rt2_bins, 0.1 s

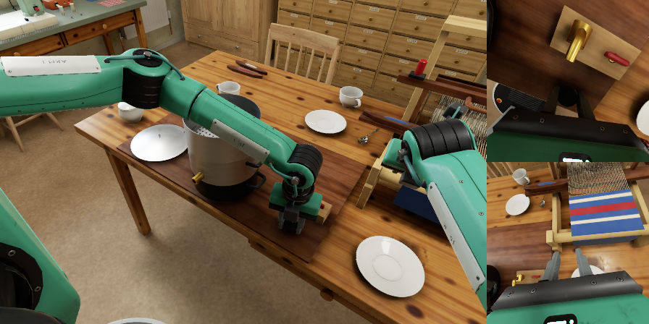R 721 -329 220, 61 12 -78, 18 -98 -1, 32. L 569 -162 32, -1 0 -100, 35 -94 -1, 33. Base. Camera 161 -357 661, 55 48 -68, 65 -76 0

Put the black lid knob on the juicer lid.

0 128 128 128 128 128 128 182 124 129 143 128 126 133 200 128 128 128
